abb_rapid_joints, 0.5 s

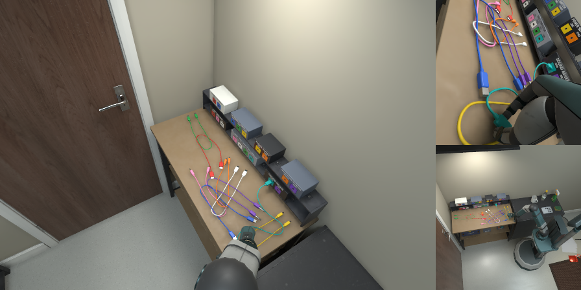R joints 56 39 121 -19 -20, 353 -422 15, -14 -16 -98, 77 -64 0, 6, tips 15 31 124, 16 61 125, 7 45 64. Torso joints 619. Base. Camera 150 -144 977, 56 -33 -76, -48 -87 3
MoveAbsJ [55.5,38.9,121.4,-18.9,-19.6], vmax, fine, tool0;
g_MoveTo 6.3;
Set_thumb [15.3,31.4,124.1];
Set_index [15.5,60.7,125.1];
Set_middle [6.8,44.7,63.9];
Set_torso [619.1];
Set_base [0.0,0.0,0.0];

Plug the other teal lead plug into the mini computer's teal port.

MoveAbsJ [53.3,40.8,125.8,-33.9,-45.5], vmax, fine, tool0;
g_MoveTo 0.0;
Set_thumb [15.4,36.3,122.9];
Set_index [15.7,56.4,124.3];
Set_middle [6.8,43.9,65.5];
